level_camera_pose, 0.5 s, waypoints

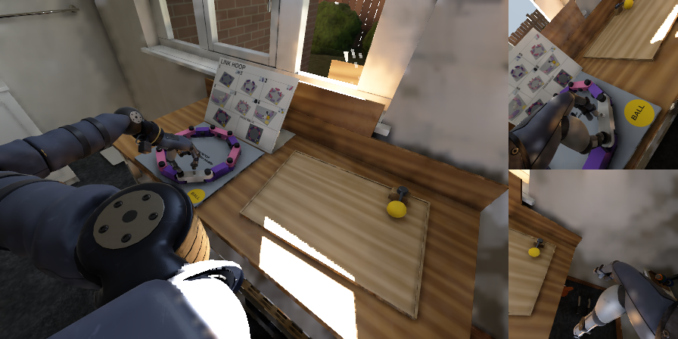R 426 224 91, 0 100 0, 83 0 56, 96, tips 15 -12 123, 21 106 124, 4 106 125, -13 107 122, -28 104 102. L -230 484 531, 0 100 0, -89 0 -46, 31, tips 14 -24 124, 24 -70 126, 6 -70 125, -10 -40 66, -21 -39 60. Head 56 43. Camera 1286, 0 68 73, 100 0 0
R607556273500600500583500556096t500500500i500500500m500500500r500500500l500500500 L442621383500600500411500454031t500500500i500500500m500500500r500500500l500500500 E500500

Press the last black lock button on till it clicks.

R606556273500600500583500556096 L442622383500600500411500454031t501499500r500500499 E499500
